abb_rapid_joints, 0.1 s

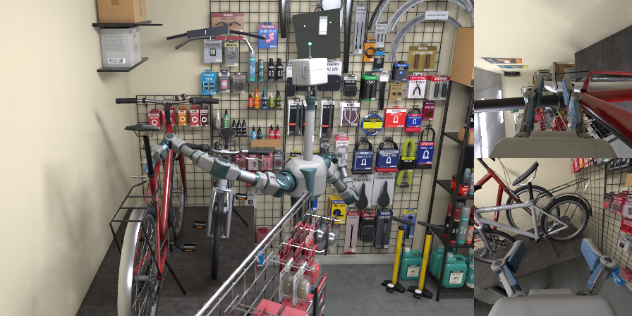R joints -28 29 74 116 -59 78 -36, 268 -514 1279, 87 49 -7, 45 -85 -27, 96. L joints 127 53 -115 51 -148 99 -10, 482 747 1534, -12 93 -35, 15 -33 -93, 34. Torso joints 552. Base. Camera -1154 2067 2274, 59 -74 -32, -78 -62 0
T_ROB_R: MoveAbsJ [-28.2,29.1,74.2,116.2,-59.3,77.7,-35.8], vmax, fine, tool0;
T_ROB_R: g_MoveTo 96.0;
T_ROB_L: MoveAbsJ [127.5,53.0,-115.4,51.2,-147.6,98.6,-9.7], vmax, fine, tool0;
T_ROB_L: g_MoveTo 34.4;
Set_torso [552.4];
Set_base [0.0,0.0,0.0];

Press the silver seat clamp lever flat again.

T_ROB_R: MoveAbsJ [-28.2,29.0,74.5,116.3,-59.1,77.8,-35.9], vmax, fine, tool0;
T_ROB_L: MoveAbsJ [123.7,50.4,-114.8,40.5,-146.5,93.0,-10.2], vmax, fine, tool0;
Set_base [0.1,-0.1,0.0];
